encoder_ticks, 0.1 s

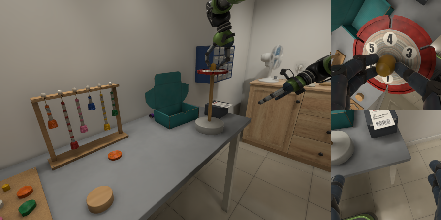R joints 73 -15 97 53 -103 13, 329 -440 168, 70 -13 -70, -19 -98 0, 126, tips 0 -75 146, 12 74 147, -12 74 147. L joints -46 56 35 22 -96 75, 546 -270 334, 27 13 -95, -85 -44 -30, 22, tips 0 21 145, 12 -19 146, -12 -18 146. Torso joints 824. Base. Camera 171 430 396, 67 -66 -35, -71 -70 -4
2879,1873,3149,2656,873,2195,126,0,-75,146,12,74,147,-12,74,147,1521,2680,2442,2298,956,2902,22,0,21,145,12,-19,146,-12,-18,146,824,0,0,2048

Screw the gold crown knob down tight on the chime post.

2879,1873,3148,2656,873,2195,126,0,-75,146,12,74,147,-12,74,147,1522,2691,2420,2219,829,2514,7,0,11,142,12,-12,144,-12,-11,144,824,0,0,2048
